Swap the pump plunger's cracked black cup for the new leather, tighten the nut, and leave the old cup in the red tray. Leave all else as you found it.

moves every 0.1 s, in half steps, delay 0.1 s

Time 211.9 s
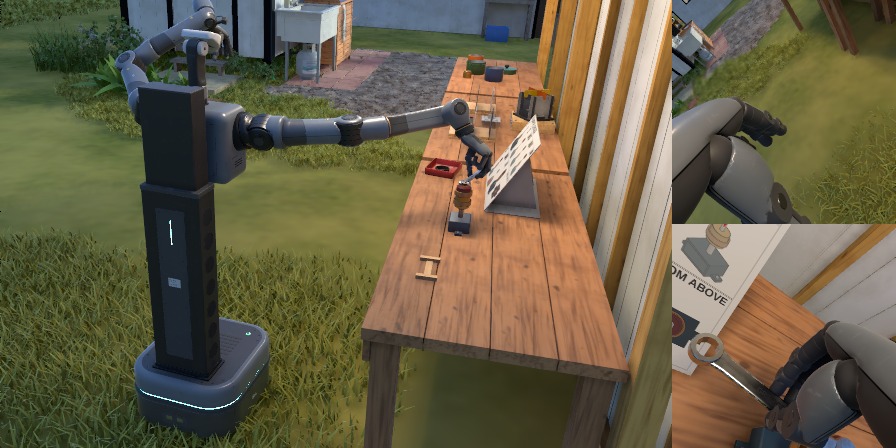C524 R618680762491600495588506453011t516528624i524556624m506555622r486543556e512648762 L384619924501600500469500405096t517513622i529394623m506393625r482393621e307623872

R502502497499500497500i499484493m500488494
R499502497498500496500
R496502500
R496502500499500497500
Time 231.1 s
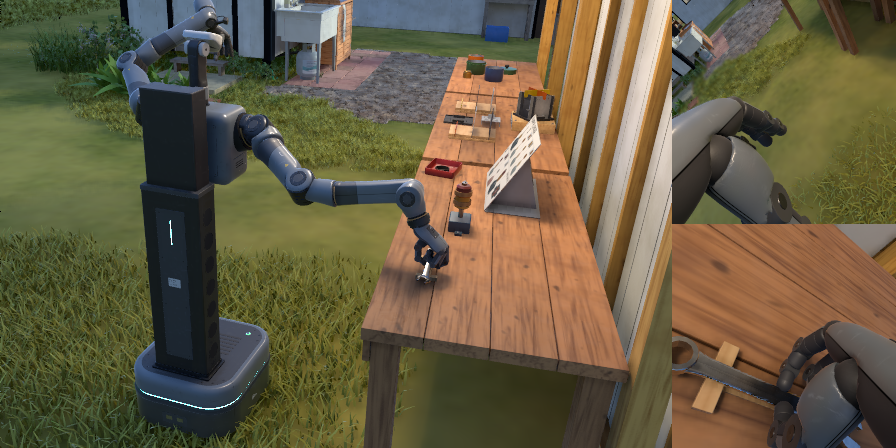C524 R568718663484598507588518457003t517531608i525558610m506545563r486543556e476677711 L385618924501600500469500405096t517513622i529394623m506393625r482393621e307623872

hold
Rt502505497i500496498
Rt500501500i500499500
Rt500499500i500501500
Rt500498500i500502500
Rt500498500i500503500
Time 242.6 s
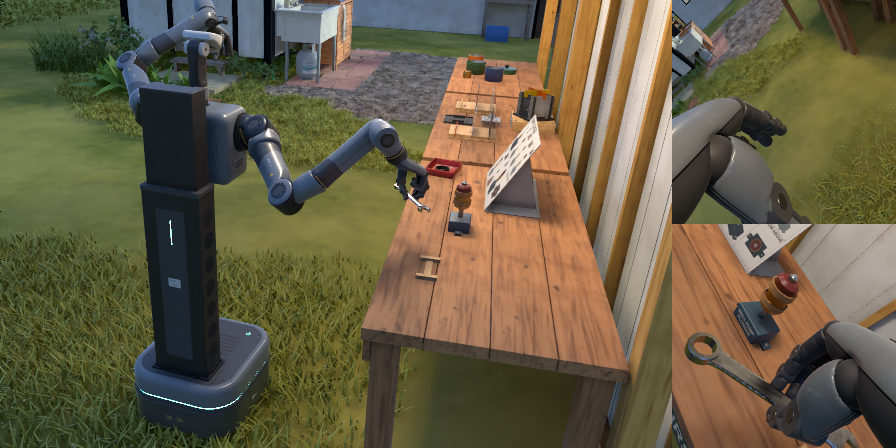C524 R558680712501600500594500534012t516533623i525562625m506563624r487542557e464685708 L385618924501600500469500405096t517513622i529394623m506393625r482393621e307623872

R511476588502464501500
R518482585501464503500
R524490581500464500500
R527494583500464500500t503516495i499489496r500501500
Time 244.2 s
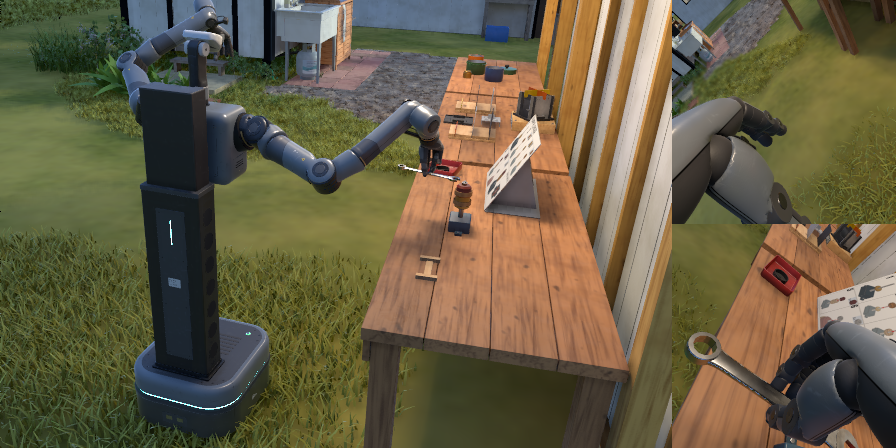C524 R576678759500600500545500589012t517533623i525561624m506563624r486543557e492673723 L385618924501600500469500405096t517513622i529394623m506393625r482393621e307623872

R504504493497506494500t503520493i499489496m500492497
R510508487494512487500t504522492i499488496m500491496
R509508489494508490500i499487496
R506506494
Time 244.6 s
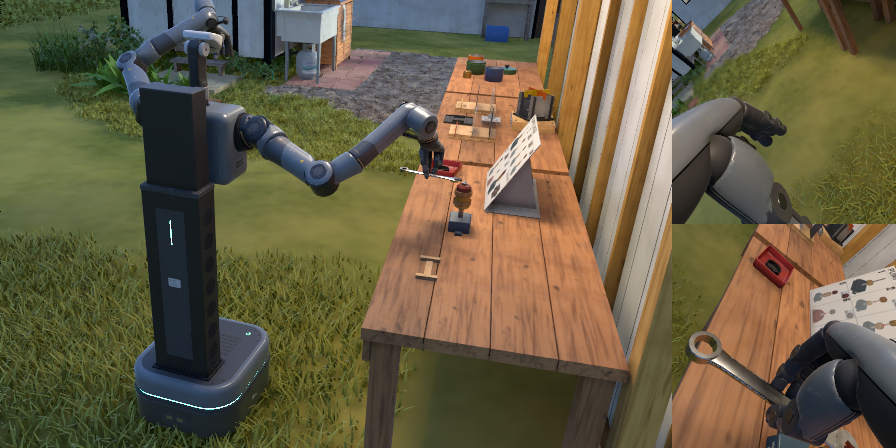C524 R578679757506600497550500587012t517533623i525561625m506562624r486543557e490674721 L385618924501600500469500405096t517513622i529394623m506393625r482393621e307623872

R504504498
Ri499487495
hold
hold
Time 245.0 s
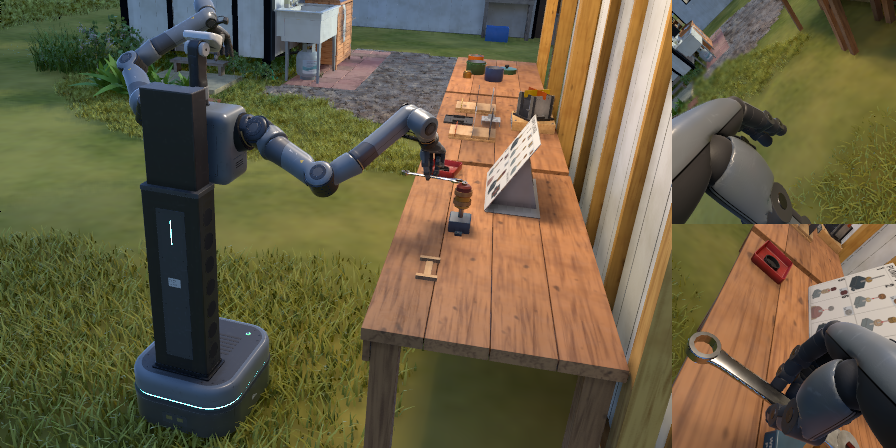C524 R579680756506600497550500587012t517533623i525561625m506562624r486543557e490674721 L385618924501600500469500405096t517513622i529394623m506393625r482393621e307623872

hold
hold
R501498498500498500500
R504498498
R504498498500498500500
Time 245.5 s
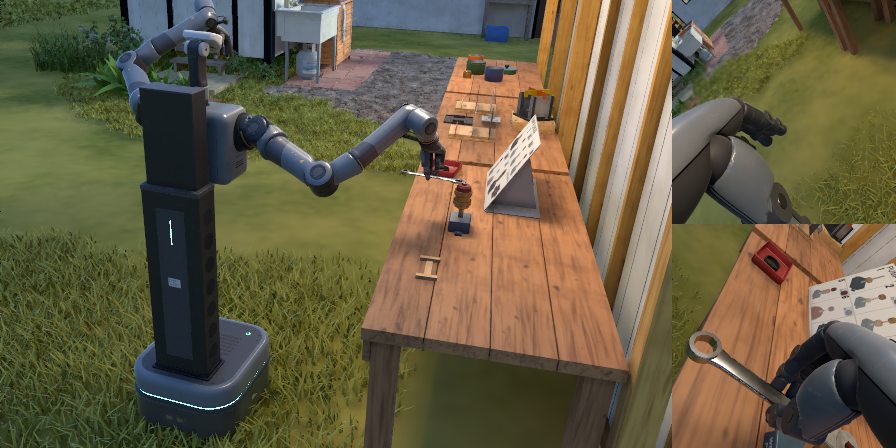C524 R579680756506600497549500587012t517533623i525561625m506562624r486543557e490674721 L385618924501600500469500405096t517513622i529394623m506393625r482393621e307623872

R502498497
R502498497
R502498497
R502500497
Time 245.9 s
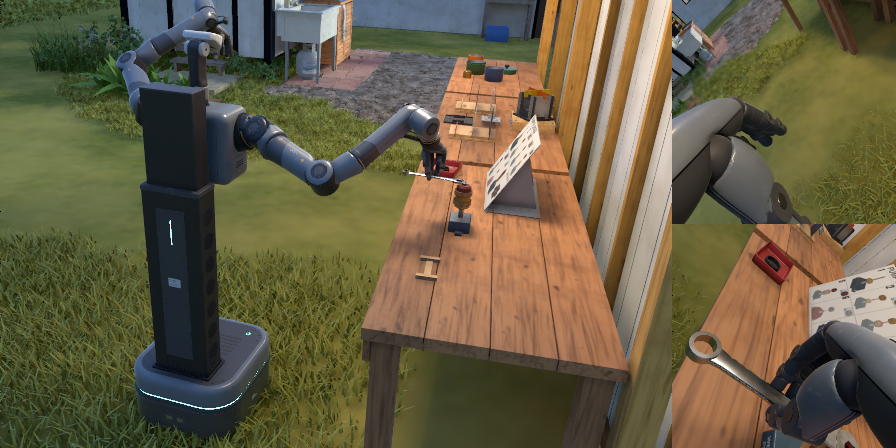C524 R580680756506600497549500587012t517533623i525561625m506562624r486543557e491674722 L385618924501600500469500405096t517513622i529394623m506393625r482393621e307623872

R505500496
R505498496
R505498496
R505498496
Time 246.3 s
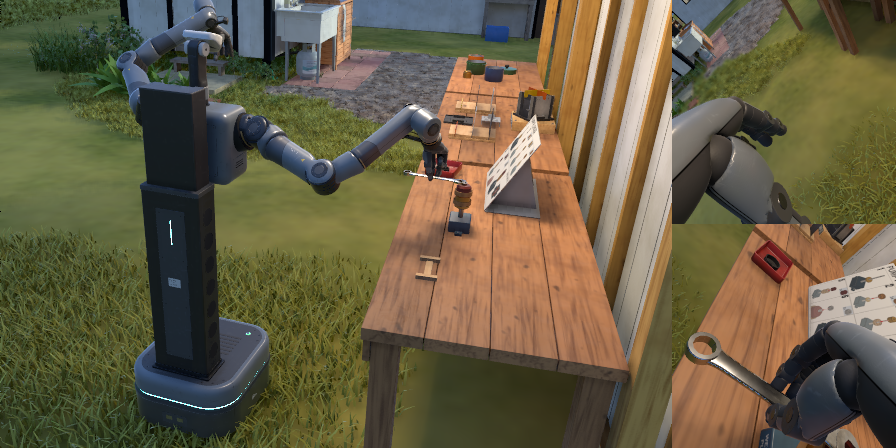C524 R581680755506600497549500587012t517533623i525561625m506562624r486543557e491673722 L385618924501600500469500405096t517513622i529394623m506393625r482393621e307623872

R506498494
R507498492
R507500492
R497500501
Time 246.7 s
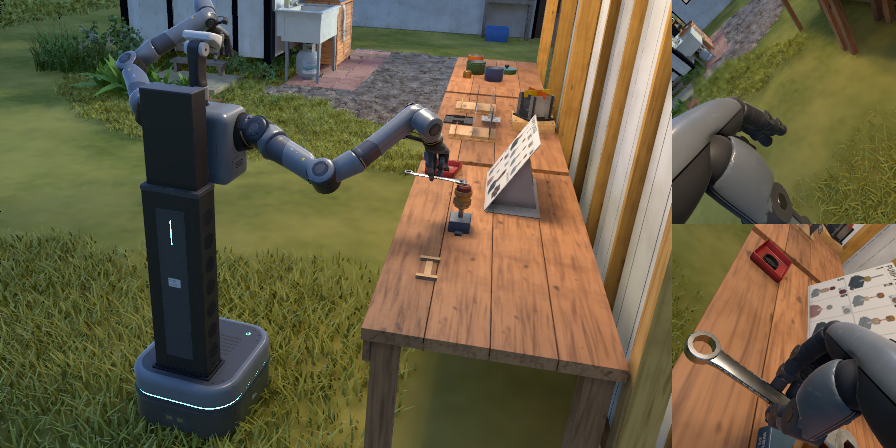C524 R582680754506600497548500587012t518533623i525561624m506562624r486543557e492672723 L385618924501600500469500405096t517513622i529394623m506393625r482393621e307623872

hold
R499500502
hold
hold
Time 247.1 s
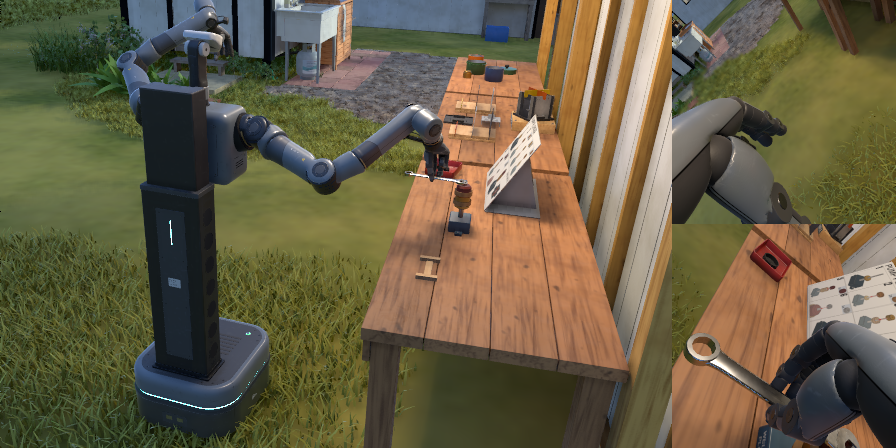C524 R582680754506600497549500587012t517533623i525561624m506562623r486543557e492673722 L385618924501600500469500405096t517513622i529394623m506393625r482393621e307623872

hold
R498498499
R498498496500496500500
R499498495
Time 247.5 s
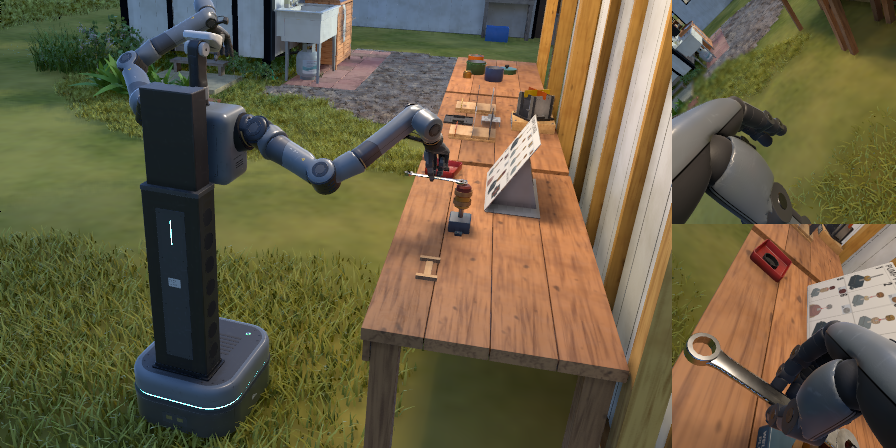C524 R581680753506600497547500588012t517533623i525561624m506562623r486543557e492672722 L385618924501600500469500405096t517513622i529394623m506393625r482393621e307623872

R500498496500496500500
hold
R501500498500502500500
R503498502500506500500
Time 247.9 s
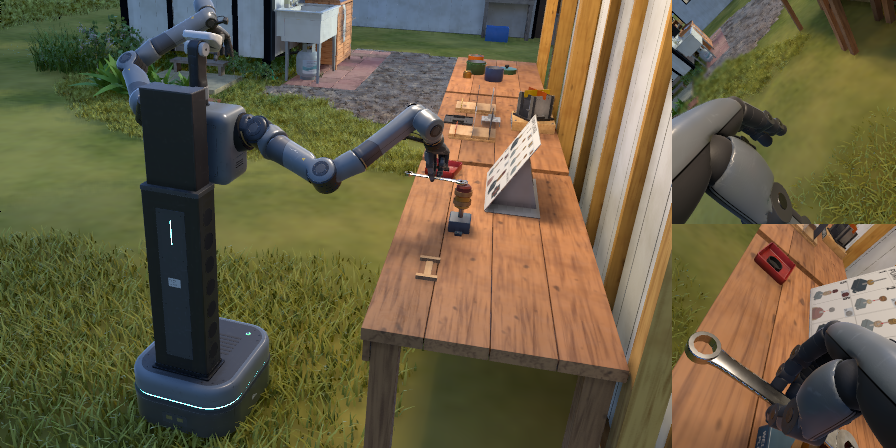C524 R582680753506600497546500589012t517533623i525561624m506562623r486543557e492672723 L385618924501600500469500405096t517513622i529394623m506393625r482393621e307623872

R505498503500506500500
R505498503501506498500
R503500502501508498500
R503500502
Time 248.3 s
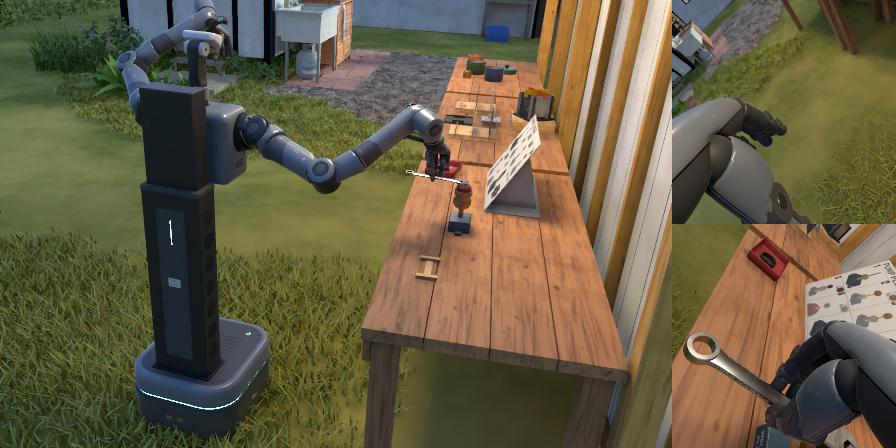C524 R582680753506600497550499586012t517533623i525561624m506562623r486543557e492672723 L385618924501600500469500405096t517513622i529394623m506393625r482393621e307623872

R504500500500500500500
R504500498500496500500
R502500501500500500500
hold
